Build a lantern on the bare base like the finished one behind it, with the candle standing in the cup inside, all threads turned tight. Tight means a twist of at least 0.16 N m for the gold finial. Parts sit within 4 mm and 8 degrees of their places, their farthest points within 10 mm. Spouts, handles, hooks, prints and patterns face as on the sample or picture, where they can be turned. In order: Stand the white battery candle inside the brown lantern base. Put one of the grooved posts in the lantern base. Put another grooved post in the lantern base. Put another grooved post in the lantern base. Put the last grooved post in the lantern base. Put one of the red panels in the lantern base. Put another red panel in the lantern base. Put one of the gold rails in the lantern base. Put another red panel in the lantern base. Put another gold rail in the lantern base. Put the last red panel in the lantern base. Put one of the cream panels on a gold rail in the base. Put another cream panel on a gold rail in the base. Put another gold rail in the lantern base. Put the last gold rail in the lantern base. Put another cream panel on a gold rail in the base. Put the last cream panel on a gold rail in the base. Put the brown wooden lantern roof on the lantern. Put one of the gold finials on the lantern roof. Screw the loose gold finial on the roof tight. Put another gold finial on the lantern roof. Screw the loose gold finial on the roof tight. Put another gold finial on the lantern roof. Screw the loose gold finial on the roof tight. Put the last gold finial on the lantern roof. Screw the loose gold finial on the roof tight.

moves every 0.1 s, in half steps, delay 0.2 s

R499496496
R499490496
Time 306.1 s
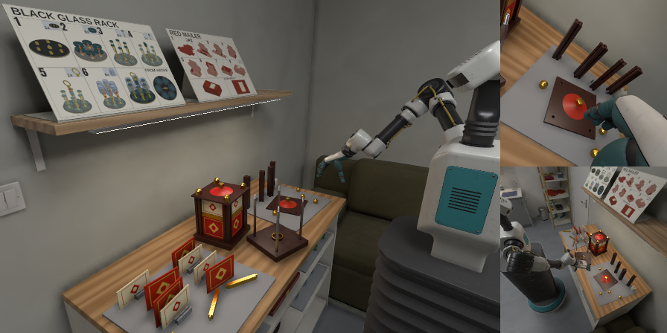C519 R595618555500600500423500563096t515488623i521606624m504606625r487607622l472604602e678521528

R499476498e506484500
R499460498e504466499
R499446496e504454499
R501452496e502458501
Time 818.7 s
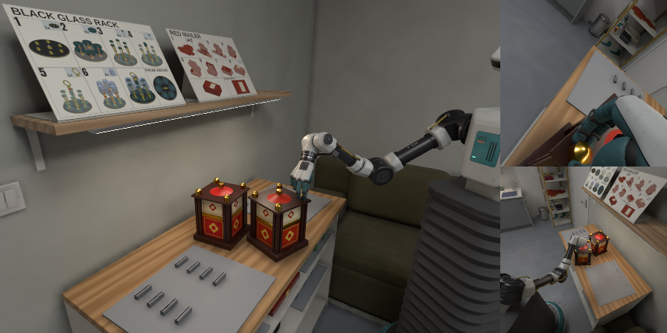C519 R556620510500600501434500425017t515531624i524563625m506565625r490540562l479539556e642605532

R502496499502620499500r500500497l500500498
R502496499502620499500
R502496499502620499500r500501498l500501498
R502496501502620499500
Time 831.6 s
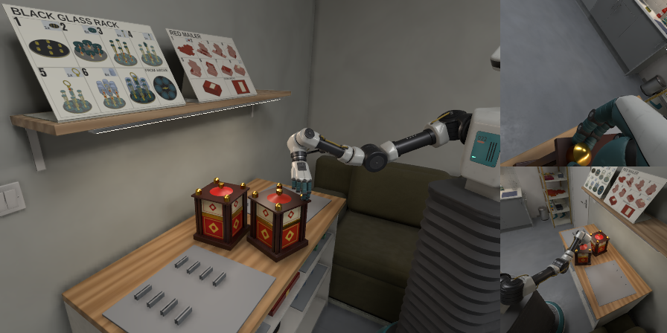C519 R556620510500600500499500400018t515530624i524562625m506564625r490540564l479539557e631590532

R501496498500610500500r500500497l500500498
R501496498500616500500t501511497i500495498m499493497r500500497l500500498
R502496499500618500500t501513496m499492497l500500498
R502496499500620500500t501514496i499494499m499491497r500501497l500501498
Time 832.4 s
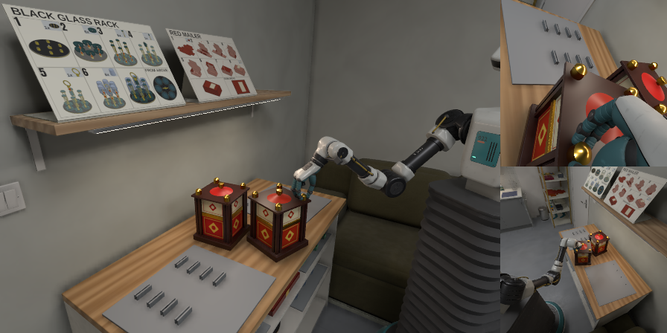C519 R556620509500600500400500492017t515530624i524562625m506564626r491541557l479541552e649611515

R505496503504620499500t501514496i499494498r499501499
R505494503504620499500m500491497r500502499
R505494503502618499500
R505494503502610499500
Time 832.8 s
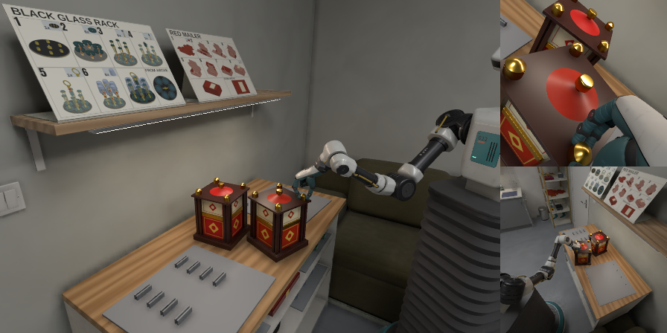C519 R556620509500600500425501567017t513531624i524561625m506565626r490542556l478542551e645603503

R507494502501598498500t507512497i498496499m499490496
R509494504501576498500t505506499i499499499m499495498
R512494505499556498500t502500500i500501500m500499500
R509494502500532500500t501498500i500502500m500503500
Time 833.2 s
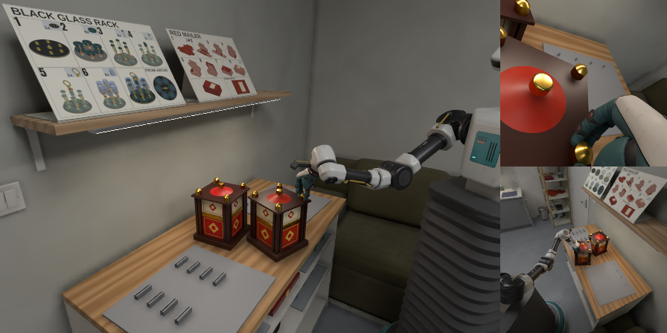C519 R555620509500600500486500599016t509531624i525560625m506565626r490543556l478542551e636587499

R504494501500514500500t501496500i500503500m500506500
Rt501497500i500504500
hold
Rt501499500i500502500r500499502l500499501
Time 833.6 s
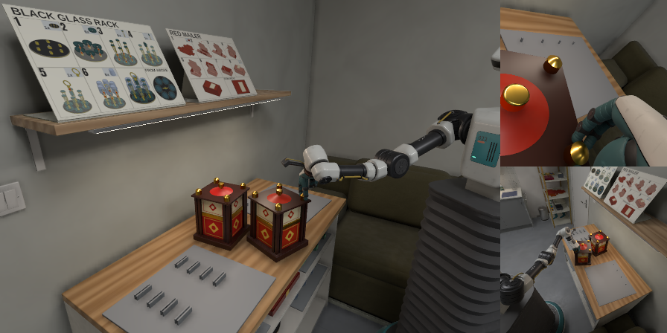C519 R556620510500600500506500600024t510527624i525565625m506568626r490543556l478542551e633581499

R504498499500498500500t502499500i499502500r500498504l501498503
R504496499500488500500t503499500m500499500r500496505l501498506
R503496497500472500500r500499506l500500504
R503498497500446500500r500500504l500499502
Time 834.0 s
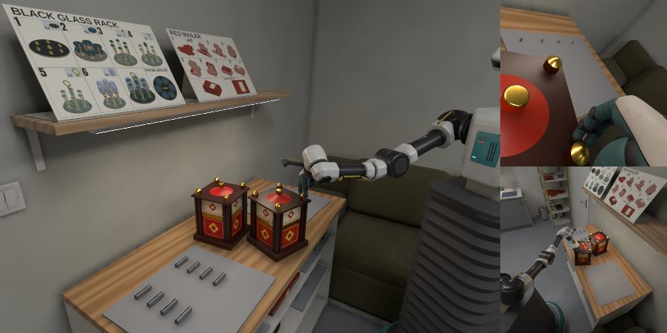C519 R556620510501600500505500600028t512525624i524568625m506570626r490541559l478540553e633582499

R503498497500424500500t501500500r500501503l500500502
R504498499500406500500r500500502
R504496499500394500500r500500502
R504496499500386500500l500500501
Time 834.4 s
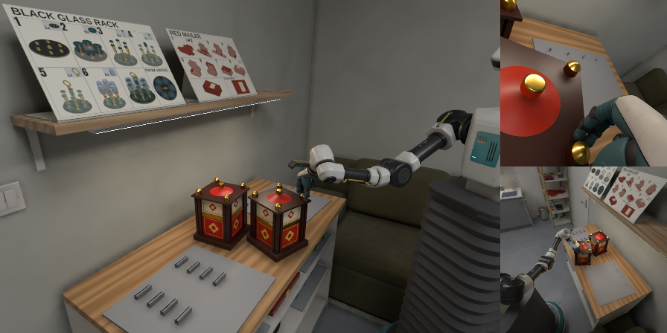C519 R556620509501600500465500594029t514525624i524569625m506569626r490541564l478540557e641597501

R502494499500386500500t501504500i500495500m500494500r500500501l501499502
R502494499501394502500
R502496499501406502500t500504500i500495500m500494499
R503496497500430500500t500503500m500495499
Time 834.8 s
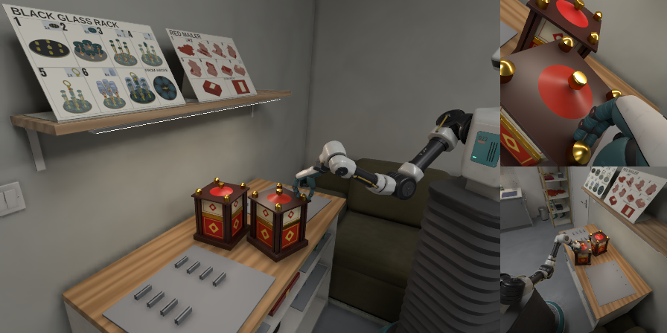C519 R556620510501600500410501544024t515527624i524566625m506566626r490541566l479539559e648609509

R503496497500456500500t500505499i499496499m500497499
R503496495500480500500t501517495i498491497m500493497r500500498l500500498
R505496495500500500500t502526490i498487495m500488494r500500497
R505496495500524500500t502528489i498485495m500487494l501500497
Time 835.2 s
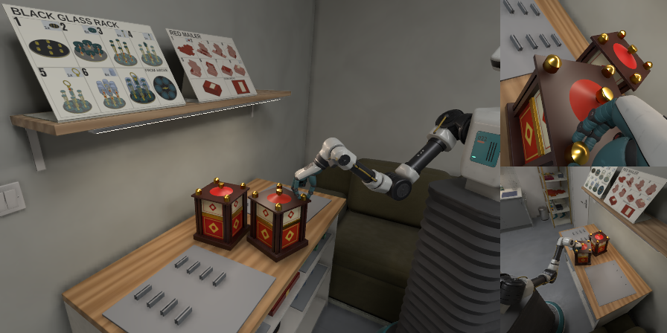C519 R556620510500600501400500503019t516529624i524564625m506563625r490541566l479539560e649611515

R503494495500550500500r500500497
R503494497500574500500r500500497l501501497
R503494497500592500500t505527489i497487495m499486494r500500497
R504494499500602500500r500500497l500500498
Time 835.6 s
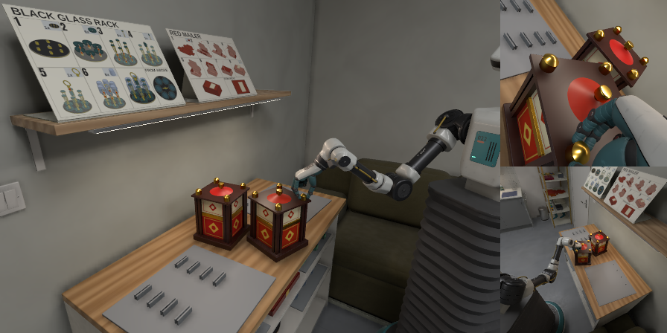C519 R556620510501600501403500523016t512531624i524562625m507563625r490540562l479539556e649610509

R504494501502604499500t512525490i497489496r500500497l500500498
R504492501502590499500
R504492499502572499500t516523491r500501498l500501498
R503492497502544501500t517523492m499487494
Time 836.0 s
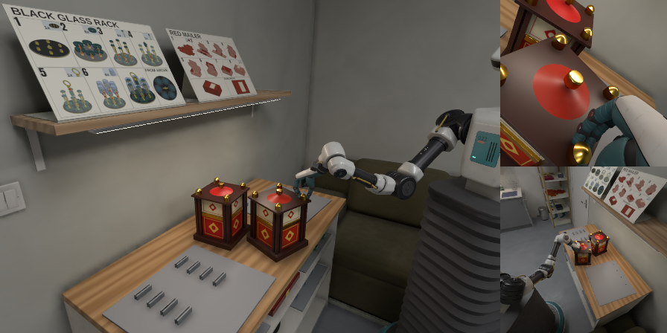C519 R556621510501600500437501577014t506533622i524561625m507563625r491540559l479540553e644601502

Rt518522492m499488495
R503490497500506500500t520521492m499489495r499501499l500501499
Rt520520493m499491496
Rt517519493m500496498r499501499l500501499
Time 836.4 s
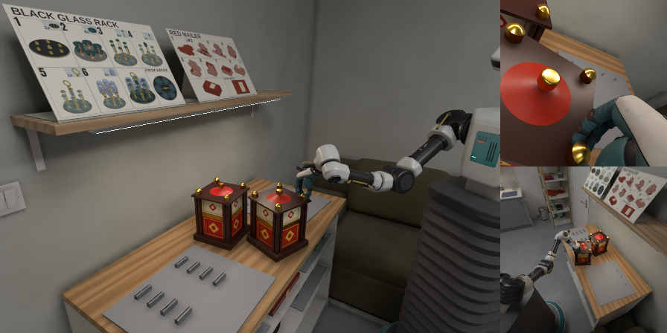C519 R556621510501600501457500590012t507534622i524563625m506559624r491541557l479541552e642598501

Rt508510497i499493498m500499499
R494492493501498502500t498500500i500499500m500501501r501499501l500499501
R496492493501490502500t498498500i500502500m500503501r501499501l500499501
R497492495501480502500t500496500i500504500m500505501
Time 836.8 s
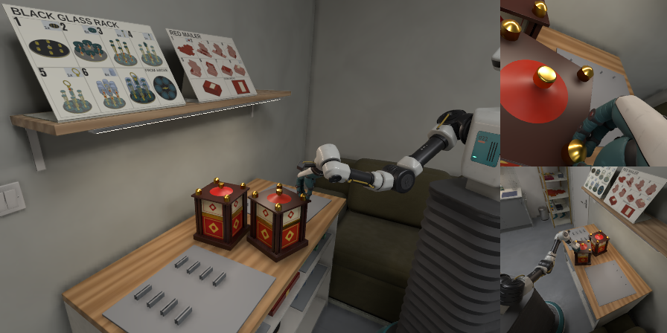C519 R557621510501600500458501591011t510533623i524563625m506557623r490542556l478542551e642598501

R498494494500462500500t503494500i500506499m500509500r500500502l501500502
R501494498500436500500t506494501i500505500m501509500r500499504l500500502
R504496499500418500500t507498502i500496501m501502501r499499508l501498507
R504496501501412502500t505500501i500497501m500501501
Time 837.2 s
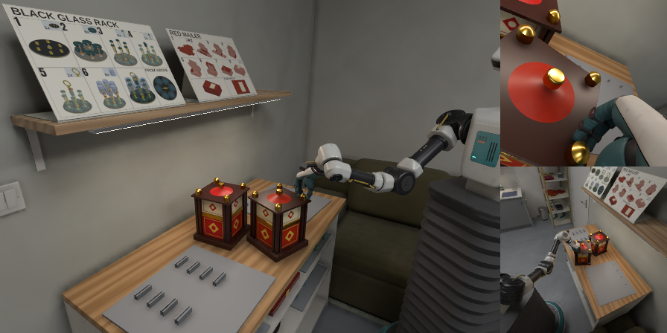C519 R556620509501600500441501581024t509527623i524569625m506565624r491541558l478541553e645602502

R504494501501424502500t503513498i499495499m500494499r500500503l501499503
R504494499500444500500t501505500i500494499m500496500r500500502l500500502
R501496498500470500500t500498501i500496500m500496501
R501496498t500506499i500496499m500498500r500501500l500500501
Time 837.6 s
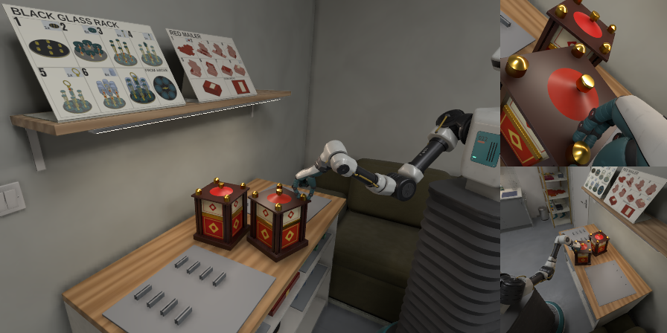C519 R556620510500600501408500538020t516530624i523566625m506565625r490540565l479539558e649609509

R503498497500514500500t501519494i498491497m500494497r500500497l500501498
R504498499500538500500t503530488i498487495m499489494l501500497
R504496499500564500500t503529488i498486495r500500497l501500497
R502494499500588500500t504529488i498484495m499487494r500500497l501501497
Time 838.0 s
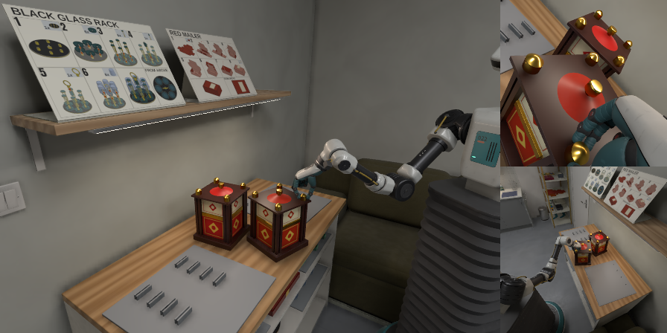C519 R556620510501600500407500536018t515530624i524564625m506563625r490540564l479539558e649609508

R502494499502592499500r500500497l501500497
R502494501502582499500t509528488m500486494r500500497l500500498
R505494503502558499500t513528489i497488496r500500497l500500498
R506492500500530500500t516527489i497490496l500500498
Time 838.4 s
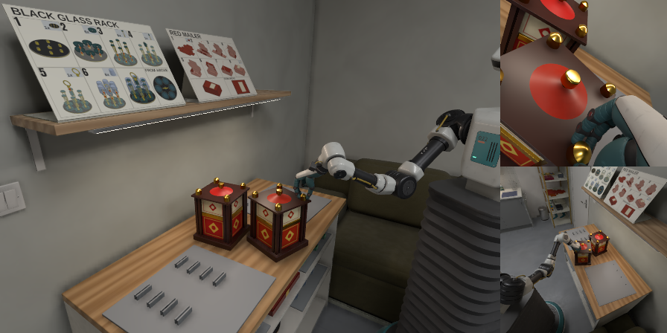C519 R555621509501600500440500580014t507533623i525560625m506564625r490540561l479539555e644600501

R504492501500510500500t517525490i496490496m499488495r500501498l500501498
Rt517523491m499489495
Rt518522492m500491496r500501499l500501499
Rt512517495i497491497m500494497
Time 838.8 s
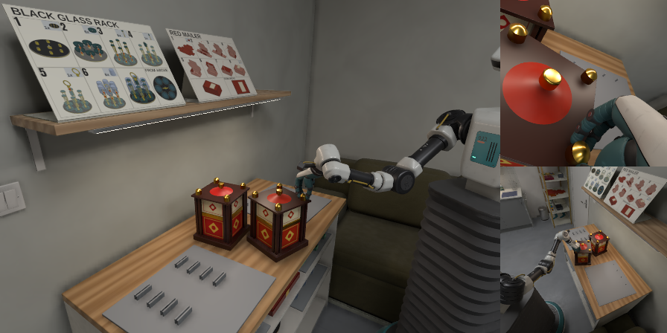C519 R556621509501600500456500590013t507533623i525562625m506561624r490540558l479540552e642598501

R502492499500496500500t505506499i499497499m500498499
R502492499500490500500t500499500i500501500m500501500l500499501
R502492499500486500500t500497500i500503500m500503500r500500501
R502492499500486500500t500496500i500505500m500505500
R503486497t504493500i499507500m500508500r500498503l501500503
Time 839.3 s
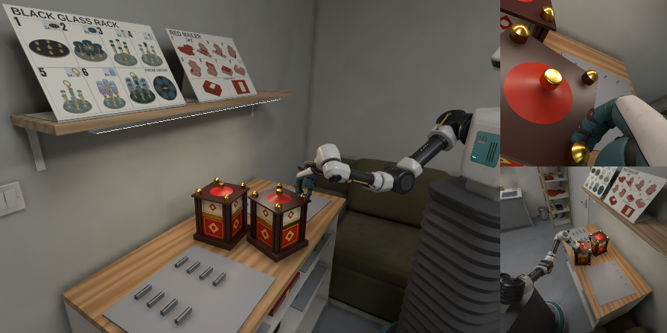C519 R556620510501600500452500587017t507531623i525564625m506562624r490541557l478540552e643599501

R505478497t507494501i499504500m500505501r500498503l501499503
R511458493t507496501i499502500r500500505
R517440487t504499501l500500502
R530420480r500501503l500500502
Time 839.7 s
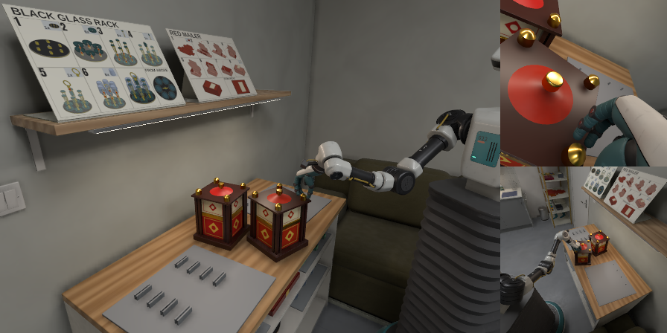C519 R556617510501600500447500585031t512524624i524570625m506570625r491539561l479539555e642598501

R541412475t501501500
R543418474r499500502l500500502
R539430477
R527452485l500500502
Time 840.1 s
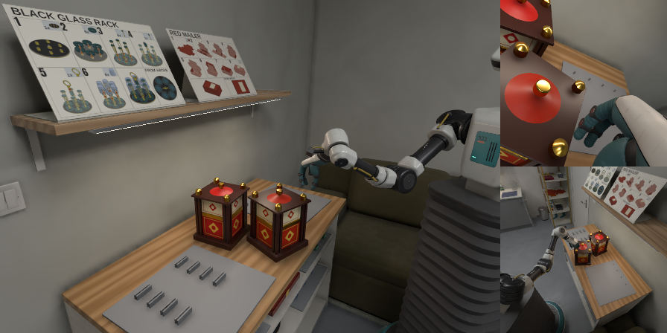C519 R562602506501600500447500585031t514523624i524570625m506570625r491540564l479539557e642595496

R518468489r500500501
R509484494
R505492497
hold
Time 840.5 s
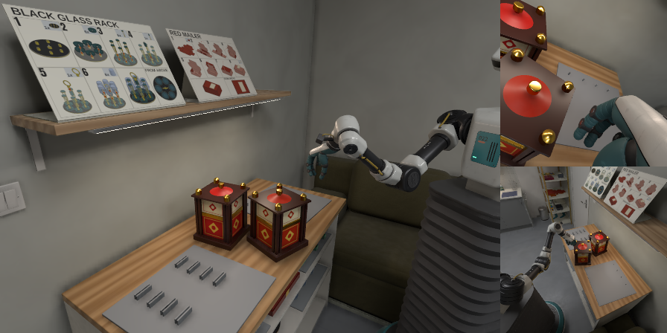C519 R566594503501600500447500585030t515524624i524570625m506570625r490540566l478539559e642593493

hold
hold
hold
hold
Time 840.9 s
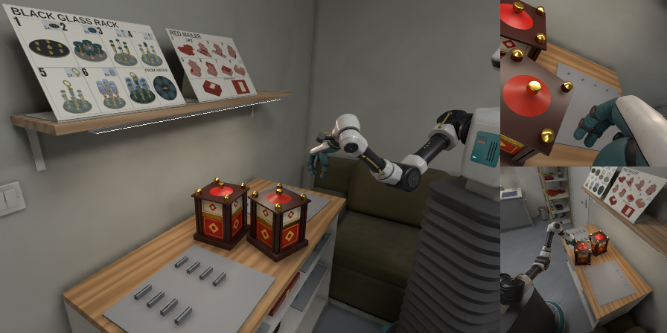C519 R566594503501600500447500585030t515524624i524570625m506570625r490540566l478539559e642592493

hold
hold
hold
hold
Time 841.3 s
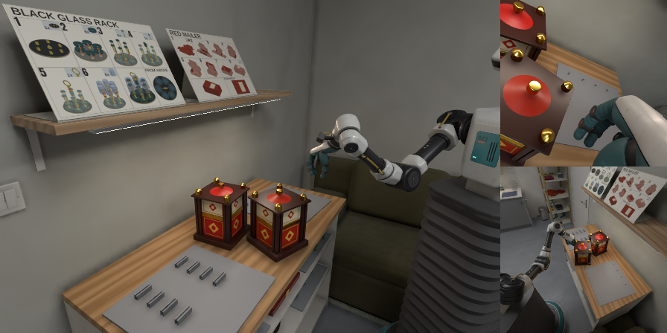C519 R566594503501600500447500585030t515524624i524570625m506570625r490540566l478539559e642592493

done
